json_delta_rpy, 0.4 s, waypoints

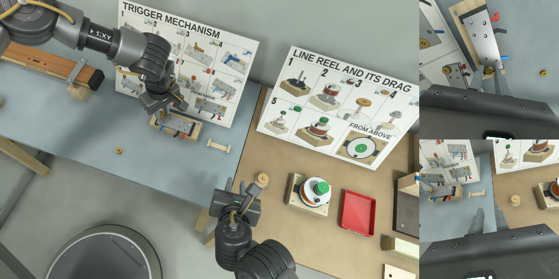R 538 -222 146, 69 32 -65, 42 -91 0, 24. L 603 98 68, 0 0 -100, -98 22 0, 24. Base. Camera 309 -231 843, 37 18 -91, 61 -79 9

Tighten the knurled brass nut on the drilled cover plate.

{"right": {"position": {"x": 0.3, "y": 0.1, "z": -0.2}}, "left": {"position": {"x": 0.1, "y": 0.2, "z": -1.2}, "rotation": {"roll": 0.1, "pitch": 0.0, "yaw": 47.0}, "grip": 0.21}, "base": {"forward": 0.1, "left": 0.0, "turn_left": 0.0}}
